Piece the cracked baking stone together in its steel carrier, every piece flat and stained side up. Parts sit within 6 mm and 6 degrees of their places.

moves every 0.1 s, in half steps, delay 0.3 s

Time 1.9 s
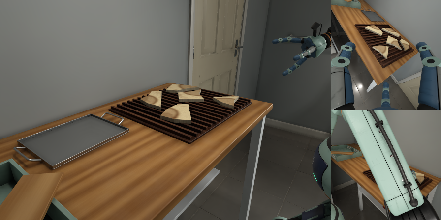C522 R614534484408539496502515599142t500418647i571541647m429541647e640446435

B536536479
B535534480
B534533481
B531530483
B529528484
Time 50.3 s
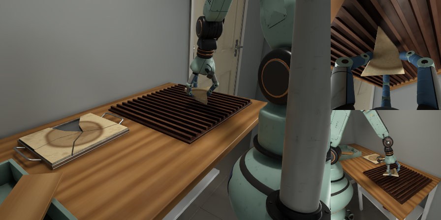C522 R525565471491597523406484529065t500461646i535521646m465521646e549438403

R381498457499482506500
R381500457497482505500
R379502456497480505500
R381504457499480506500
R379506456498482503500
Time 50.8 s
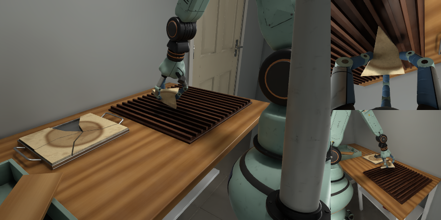C522 R492564459480595525404476512065t500461646i535521646m465521646e540440401

R381506457498482503500
R381506457496480500500
R378508458494480494500
R381512460491480488500
R381514460489478484500
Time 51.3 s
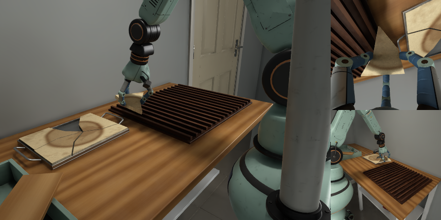C522 R456565446474595518403475494065t500461646i535521646m465521646e525446401

R385514462488478478500
R389518462488478474500
R407522468490482478500
R424522475493488481500
R449522483495494490500i460475477m540474477
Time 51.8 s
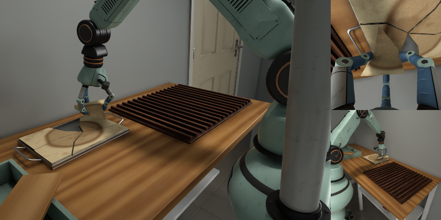C522 R428568436488599505403489478065t500461646i535521646m465521646e501466403

R470522491498498496500
R488512497
hold
R500498500
hold
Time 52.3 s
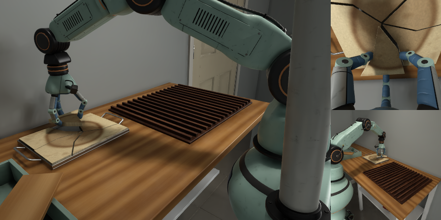C522 R413575430501600499404501471065t500460646i535521646m465521646e489484403

R500500500
R500504500501498503500
R501508498
R501512498
R498512499
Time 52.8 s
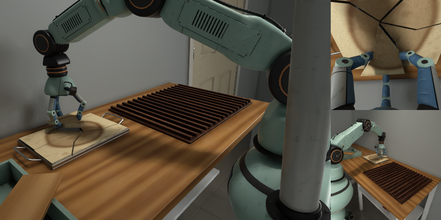C522 R413575430500600500405500470065t500460646i535521646m465521646e489484403

R501510498
R505504496
R507502493
R508502491
Ri461474477m541474476
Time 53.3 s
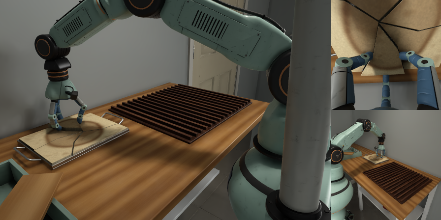C522 R413578430499600500405499470065t500460646i534521646m465521646e489484403

hold
R499502502
Rt500526491i468479485m533479484
Rt500509498i488492497m512492497
Rt500499500i500501500m499501500
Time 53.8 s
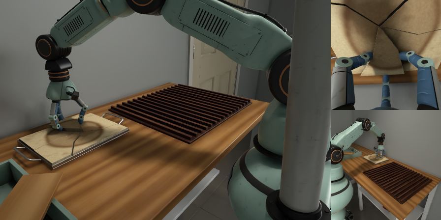C522 R414578429499600500405499470065t500460646i534521646m465520646e490483403

Rt500498500i502502500m498502500
Rm499501500
hold
hold
R500490500
R500478500
